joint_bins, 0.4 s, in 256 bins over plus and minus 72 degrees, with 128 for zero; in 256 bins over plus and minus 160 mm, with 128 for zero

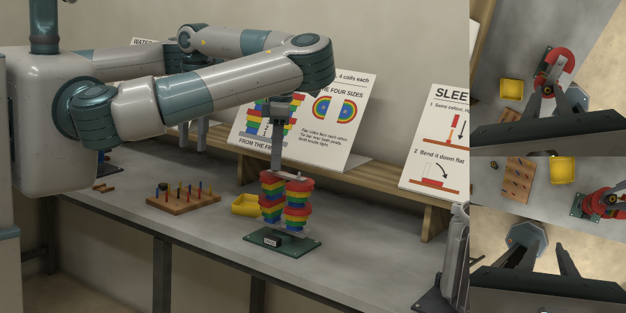R joints 108 32 -85 136 -69 89 -97, 382 -108 263, 0 0 -100, 36 -93 0, 43. L joints 97 -11 -87 68 95 -94 -139, 575 -203 209, 0 0 -100, -63 -77 0, 30. Torso joints 678. Base. Camera -483 -1405 707, 58 76 -29, 80 -60 5

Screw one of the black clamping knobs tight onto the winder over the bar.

128 128 128 128 128 128 128 86 127 128 130 128 126 127 106 83 128 128 128 128
